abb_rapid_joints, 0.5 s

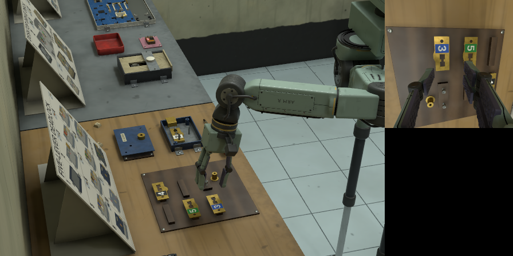R joints -82 106 85 103 84 82 -117, 705 262 66, 20 10 -97, 97 7 21, 50. Torso joints 576. Base. Camera 982 1520 1063, -15 -82 -55, -98 18 -1
MoveAbsJ [-82.1,105.5,85.3,103.0,83.6,82.2,-116.9], vmax, fine, tool0;
g_MoveTo 49.8;
Set_torso [576.5];
Set_base [0.0,0.0,0.0];

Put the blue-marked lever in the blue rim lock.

MoveAbsJ [-81.4,104.5,87.4,97.9,82.0,84.4,-111.9], vmax, fine, tool0;
